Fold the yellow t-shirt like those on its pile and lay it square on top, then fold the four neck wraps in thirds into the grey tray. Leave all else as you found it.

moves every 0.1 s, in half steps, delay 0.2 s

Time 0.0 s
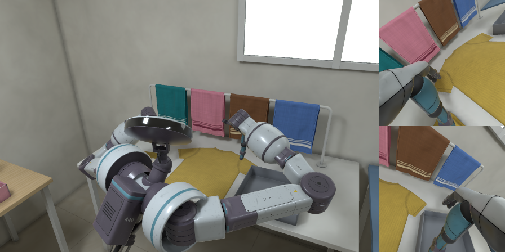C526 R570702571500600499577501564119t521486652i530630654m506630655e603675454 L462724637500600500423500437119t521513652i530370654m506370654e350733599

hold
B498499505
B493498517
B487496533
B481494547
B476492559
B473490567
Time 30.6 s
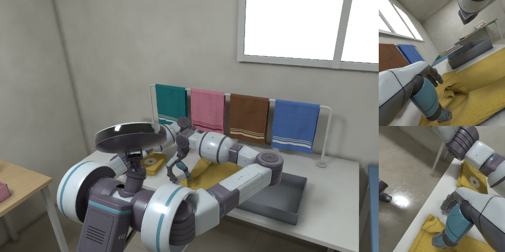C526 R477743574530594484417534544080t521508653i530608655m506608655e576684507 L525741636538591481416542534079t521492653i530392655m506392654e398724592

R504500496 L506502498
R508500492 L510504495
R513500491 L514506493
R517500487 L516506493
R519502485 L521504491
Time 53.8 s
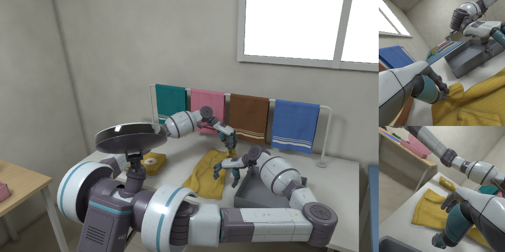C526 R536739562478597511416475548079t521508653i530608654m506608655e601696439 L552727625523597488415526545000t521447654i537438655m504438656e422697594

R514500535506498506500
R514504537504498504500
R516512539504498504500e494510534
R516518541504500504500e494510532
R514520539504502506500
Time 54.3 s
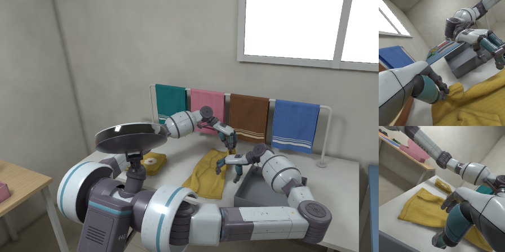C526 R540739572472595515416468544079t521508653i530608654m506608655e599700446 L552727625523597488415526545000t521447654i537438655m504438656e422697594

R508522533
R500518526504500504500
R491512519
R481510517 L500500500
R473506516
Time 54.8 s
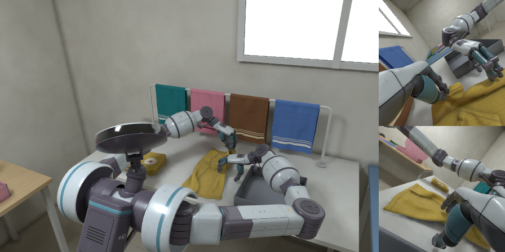C526 R542744581468593517418463543079t521508653i529608654m506608655e597704454 L552727625523597488415526545000t521447654i537438655m504438656e422697594

R471506518
R471504518e495500522
R473502514e497496518
R479500511
R484500507
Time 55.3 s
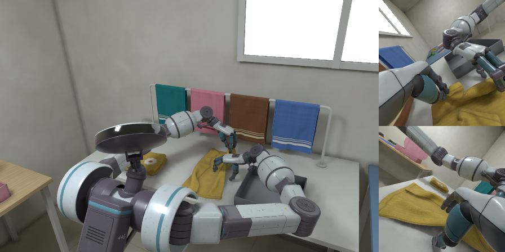C526 R535747587467593517418462543079t521508653i529608654m506608655e596706459 L552727625523597488415526545000t521447654i537438655m504438656e422697594

R492500506
R498500502
hold
hold
hold
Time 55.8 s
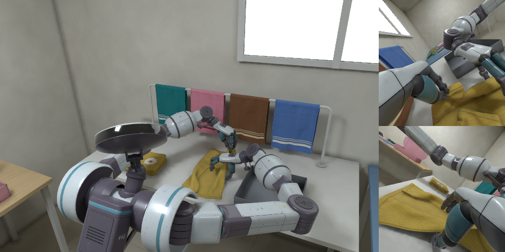C526 R532746588467593518418462543079t521508653i529608654m506608655e595706462 L552727625523597488415526545000t521447654i537438655m504438656e422697594

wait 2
R496500502
R490500505
R484498507
R480498507
R478498505
R478496501
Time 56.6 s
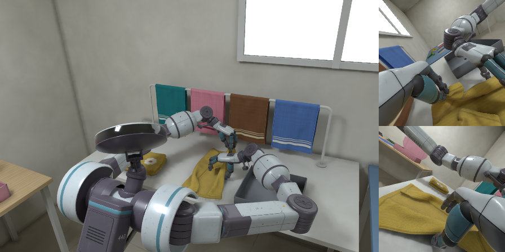C526 R529746590467593518418462543079t521508653i529608654m506608655e595706463 L552728625523597488415526545000t521447654i537438655m504438656e422697594

R483494491
R485494483e505490486
R483494475e507488480
R482492469
R482492467
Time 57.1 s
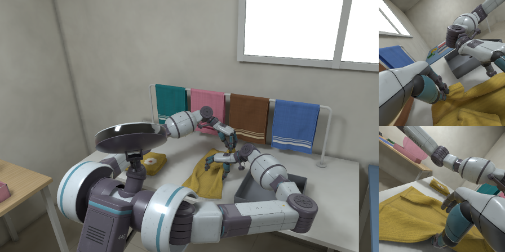C526 R525745588467593518418463543079t521508653i529608654m506608655e595706463 L552728625523597488415526545000t521447654i537438655m504438656e422697594

R484492469
R486492471
R486492471
R486494471
R486494471e505490478
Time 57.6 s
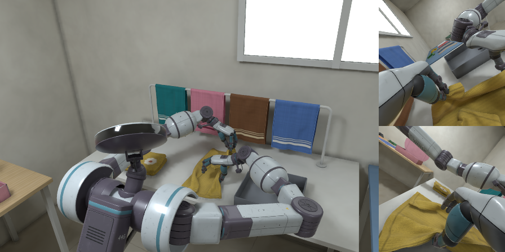C526 R520743579467593518418462543079t521508653i529608654m506608655e597704456 L552727625523597488415526545000t521447654i537438655m504438656e422697594

R486494471e505488478
R488494471
R486496471498500500500
R484496471498500498500
R482496473498500496500
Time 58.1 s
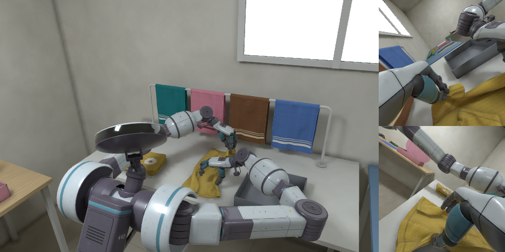C526 R517741572467593518418462543079t521508653i529608654m506608655e598702450 L552727625523597488415526545000t521447654i537438655m504438656e422697594

R482496473496500496500
R481494475496500496500
R483496477e502486492
R485498481498498498500
R487498485498498498500
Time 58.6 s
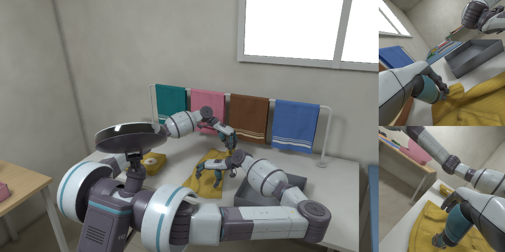C526 R512740564470594516417466544079t521508653i529608654m506608655e599700446 L552727625523597488415526545000t521447654i537438655m504438656e422697594

R489498489498500498500
R492498492
hold
hold
hold
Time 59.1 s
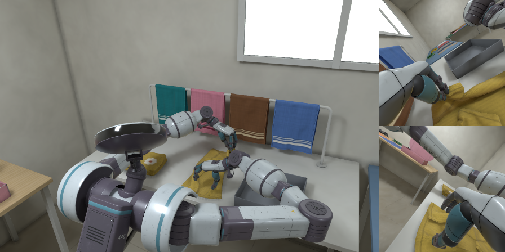C526 R509740561472595515416469544079t521508653i529608654m506608655e600698444 L552727625523597488415526545000t521447654i537438655m504438656e422697594

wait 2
R504498498 L496498502
R508496498 L492496504500500498500
R510492499 L486496507498500496500
R512490499 L481498511498502496500e482504503
R518488497 L477500513496502496500e480502505
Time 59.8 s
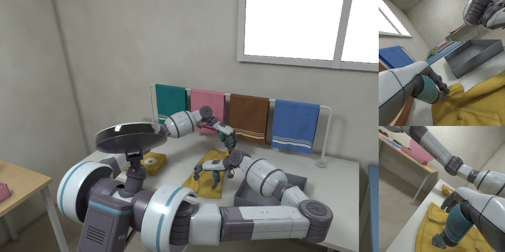C526 R509739560472595515416468544079t521508653i529608654m506608655e600698444 L552727625523596488415526545000t521447654i537438655m504438656e421697594

R522488497 L473500512496502494500
R524488499 L471504514496502494500
R524488501 L471506516496504494500
R524492501 L471510516496504494500
R524494501 L473512514498502494500
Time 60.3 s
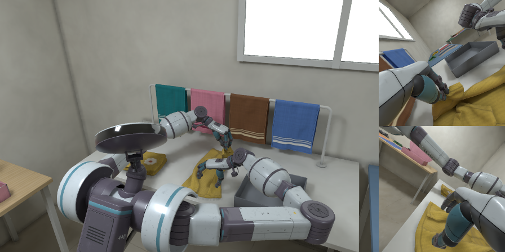C526 R515736560472595515416468544079t521508653i529608654m506608655e600697441 L545727628528595485417532546000t521447654i537438655m504438656e415699596

R522494503 L473514512498502494500
R522496503 L475516513496502494500
R524500503e500494498 L475518515496502494500
R524500505e500494500 L477518515496502494500
R522502507e500498500 L477522513496502494500
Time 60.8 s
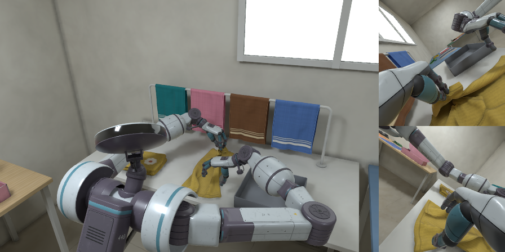C526 R520734560472595515416468544079t521508653i529608654m506608655e600696440 L539730632533593483420537547000t521447654i537438655m504438656e410705596

R522504507500500502500e500502498 L479522511498502494500
R524504507502500502500 L481524509498502494500
R523506509 L483524509496502494500
R523508511 L483526509496502494500
R521508513500500502500 L486526507498502494500e490514497
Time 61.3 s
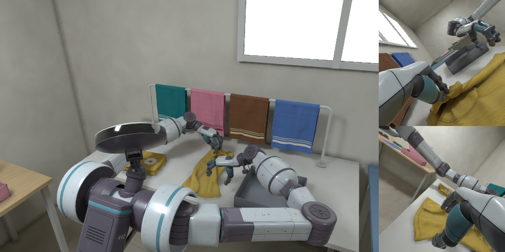C526 R526735562471595515416467544079t521508653i529608654m506608655e600696439 L533735635538590480423543547000t521447654i537438655m504438656e406710595

R519508511 L488524507498502494500
R515508509 L492518506498502494500
R512506507 L496516502
R506506504502500500500 L498512500
R504504502 L498506500500502500500
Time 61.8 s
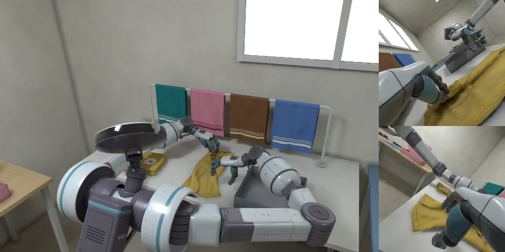C526 R532737565470594516417466544079t521508653i529608654m506608655e600698440 L529742637544587477427549548000t521447654i537438655m504438656e404715594

R502502500500500500500
hold
hold
hold
hold
hold
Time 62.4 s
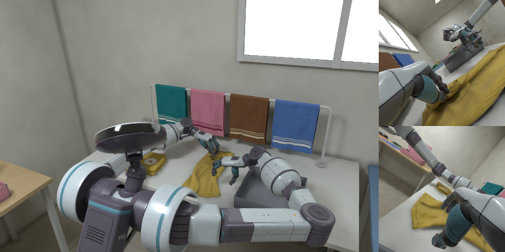C526 R533738566470594516417466544079t521508653i529608654m506608655e600698440 L529743637544587476428550548000t521447654i537438655m504438656e404716594

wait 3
R502500506
R503500512
R503500518
R505500524
R506500530
R506500534502500502500e496502532
R504500538e496500534
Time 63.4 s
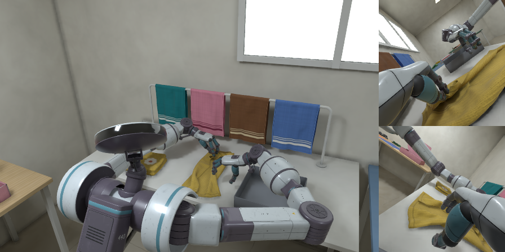C526 R534738569470594516417466544079t521508653i529608654m506608655e600699444 L529743637544587477428550548000t521447654i537438655m504438656e404716594

R501500542
R501500544
R499500546
R497500544502500502500
R495500544
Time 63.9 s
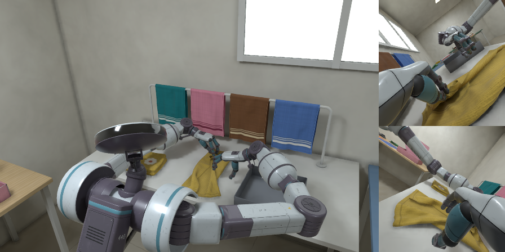C526 R535738580468593516417464543079t521508653i529608654m506608655e598700454 L529743637544587477428550548000t521447654i537438655m504438656e404716594

R495502542
R494502540e490500537
R490502537e490498537
R490502537502502502500e490500533
R488506537
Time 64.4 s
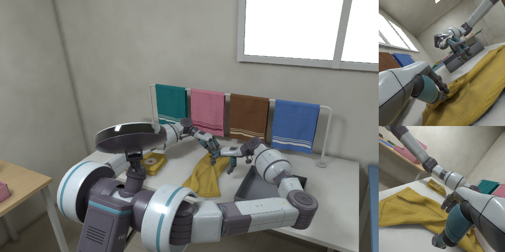C526 R534738592467593517418463543079t521508653i529608654m506608655e595702465 L529743637544587477428550548000t521447654i537438655m504438656e404716594

R486508537
R482514539
R480518539
R478518535
R472514530
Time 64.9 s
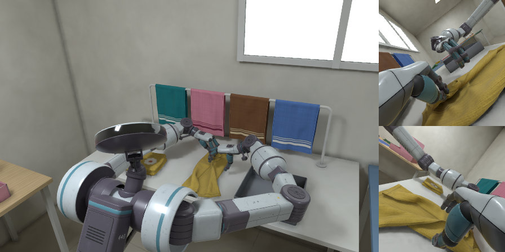C526 R530740602466592517418462543079t521508653i529608654m506608655e592704475 L529743637544587477428550548000t521447654i537438655m504438656e404716594

R465508524e488498527
R457504515
R455500509
R456502503
R466502496
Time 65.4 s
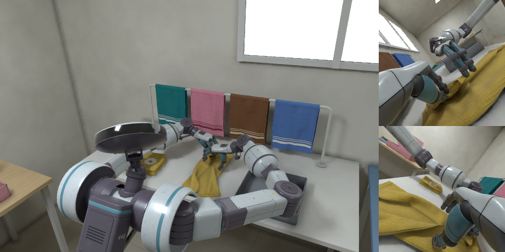C526 R522743610466593518418462543079t521508653i529608654m506608655e588705483 L529743637544587476428550548000t521447654i537438655m504438656e404716594

R473500484500500500500
R479500477e509492487
R481500475
R483500475
R483500477
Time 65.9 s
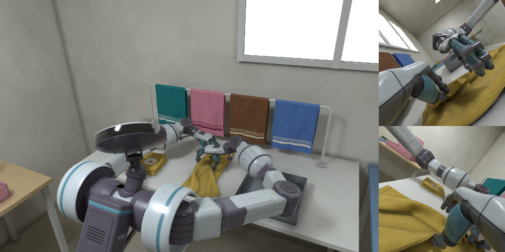C526 R512744607467593517418463543079t521508653i529608654m506608655e588705483 L529743637544587476428550548000t521447654i537438655m504438656e404716594

R487500481
R493500486
R496500492
hold
hold
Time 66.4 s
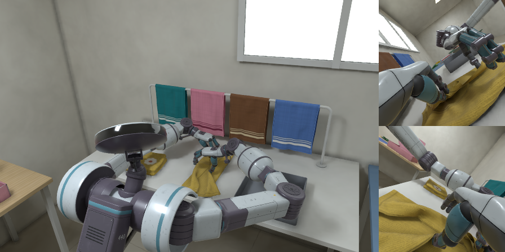C526 R509743602467593518418462543079t521508653i529608654m506608655e590705479 L529743637544587476428550548000t521447654i537438655m504438656e404716594

hold
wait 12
R498500496
R498502492
R499502488
R499502482
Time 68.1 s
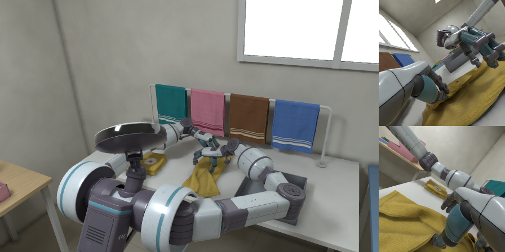C526 R509743601467593517418462543079t521508653i529608654m506608655e590705479 L529743637544587476428550548000t521447654i537438655m504438656e404716594

R497504478
R498504474e509494479
R494502472
R494500470
R494502470
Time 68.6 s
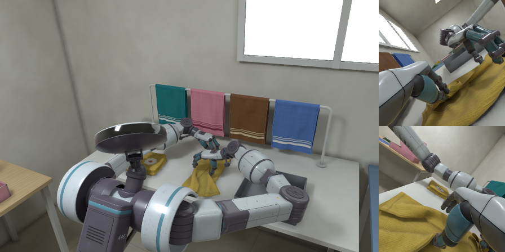C526 R508744595467593518418462543079t521508653i529608654m506608655e592705474 L529743637544587476428550548000t521447654i537438655m504438656e404716594

R494500472
R492500471
R490500469
R490502469e509490477
R490502471
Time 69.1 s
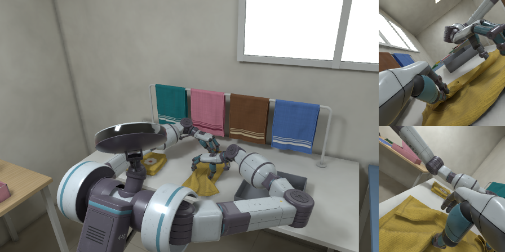C526 R506745588467593518418462543079t521508653i529608654m506608655e594704468 L529743637544587476428550548000t521447654i537438655m504438656e404716594

R490500471
R488500471
R488500473
R486500473
R486500473
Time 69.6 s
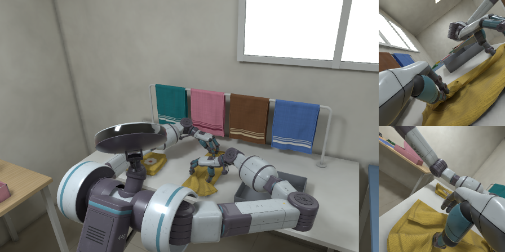C526 R503745579467593518418462543079t521508653i529608654m506608655e596703462 L529743637544587476428550548000t521447654i537438655m504438656e404716594

R486500473
R486500473
R485500475e505490486
R489500479
R491498481
